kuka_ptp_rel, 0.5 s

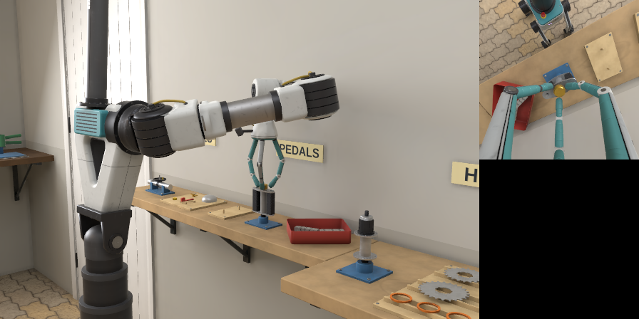R joints 110 44 -100 103 -78 89 -154, 493 -135 130, 0 0 -100, 86 51 0, 31, tips 0 -22 199, 19 11 199, -19 11 199. Torso joints 312. Camera -689 -1216 469, 70 70 -16, 71 -71 0

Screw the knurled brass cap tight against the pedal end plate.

PTP_REL {A1 0.00, A2 -0.08, A3 -0.06, A4 0.04, A5 0.00, A6 -0.08, A7 0.10}
GRIP(5.7)
SET_thumb({thumb_x 0.0, thumb_y 15.8, thumb_z -4.1})
SET_index({index_x -17.4, index_y -10.8, index_z -5.0})
SET_middle({middle_x 16.3, middle_y -9.0, middle_z -4.9})
